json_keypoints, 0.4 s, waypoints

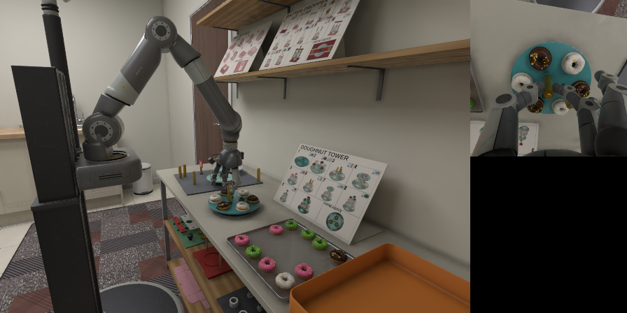R 503 -110 864, 0 5 -100, -7 100 5, 13, tips 0 -20 175, 30 94 176, 0 16 178, -30 94 176. Base. Camera 52 -991 1246, 46 85 -24, 88 -48 0
{"arm": {"points": [503.1, -116.0, 983.9, 504.5, -126.2, 863.2, 502.2, -93.7, 864.9], "thumb": [0.0, -19.6, 175.4], "index": [30.3, 94.1, 176.3], "middle": [0.0, 16.3, 177.7], "ring": [-30.3, 94.4, 176.3]}, "base": [0.0, 0.0, 0.000]}

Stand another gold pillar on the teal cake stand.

{"arm": {"points": [503.0, -116.0, 973.7, 504.0, -119.9, 853.4, 502.6, -100.0, 854.4], "thumb": [0.0, -11.6, 172.3], "index": [30.3, 94.8, 176.3], "middle": [0.0, 3.4, 172.3], "ring": [-30.3, 94.5, 176.2]}}
